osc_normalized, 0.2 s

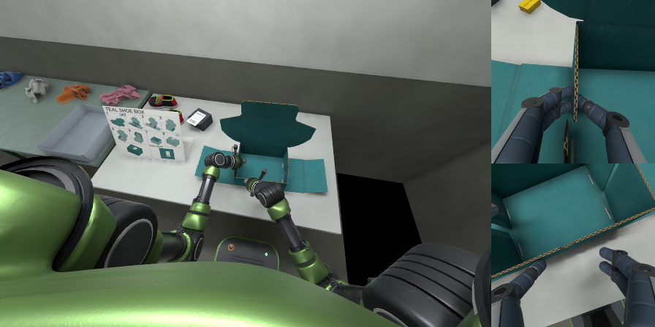R 418 4 885, 41 -11 -91, -26 -97 0, 79, tips 0 -49 145, 12 47 147, -12 47 147. L 577 143 843, 60 0 -80, -1 -100 0, 0, tips 0 8 145, 12 -7 147, -12 -6 145. Base. Camera 98 12 1648, 49 9 -86, 18 -98 0

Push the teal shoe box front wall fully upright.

[0.018, -0.033, 0.000, -0.001, 0.006, 0.050, -0.29, 0.000, 0.000, 0.000, 0.000, 0.000, 0.000, 0.000, 0.000, 0.000, -0.003, -0.006, -0.003, -0.001, -0.154, 0.033, 1.00, 0.000, 0.000, 0.000, 0.000, 0.011, -0.012, 0.000, 0.000, 0.000, 0.000, 0.000, 0.000]
